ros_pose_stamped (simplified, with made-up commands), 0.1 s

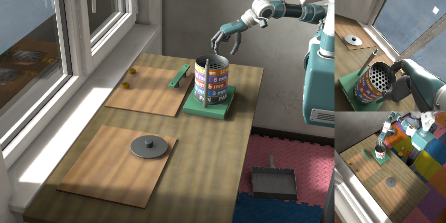R 426 -284 240, 20 7 -98, 91 35 21, 54, tips 15 12 125, 24 81 126, 6 81 125, -10 40 65, -21 39 59. Base. Camera 189 1451 1052, 22 -81 -54, -96 -27 0
pose: {position: {x: 0.4262, y: -0.2835, z: 0.2402}, orientation: {x: 0.562, y: 0.820, z: 0.087, w: 0.065}}
gripper: {position: 0.0536}
thumb: {thumb_x: 0.0149, thumb_y: 0.0124, thumb_z: 0.1245}
index: {index_x: 0.0240, index_y: 0.0808, index_z: 0.1258}
middle: {middle_x: 0.0062, middle_y: 0.0812, middle_z: 0.1254}
ring: {ring_x: -0.0099, ring_y: 0.0404, ring_z: 0.0647}
little: {little_x: -0.0213, little_y: 0.0388, little_z: 0.0588}
base: {forward: 0.0000, left: 0.0000, turn_left: 0.000}

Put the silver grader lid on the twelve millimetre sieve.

pose: {position: {x: 0.4632, y: -0.2587, z: 0.2666}, orientation: {x: 0.600, y: 0.794, z: 0.077, w: 0.062}}
gripper: {position: 0.0538}
thumb: {thumb_x: 0.0150, thumb_y: 0.0124, thumb_z: 0.1247}
index: {index_x: 0.0245, index_y: 0.0813, index_z: 0.1260}
middle: {middle_x: 0.0061, middle_y: 0.0813, middle_z: 0.1254}
ring: {ring_x: -0.0100, ring_y: 0.0406, ring_z: 0.0661}
little: {little_x: -0.0209, little_y: 0.0388, little_z: 0.0589}
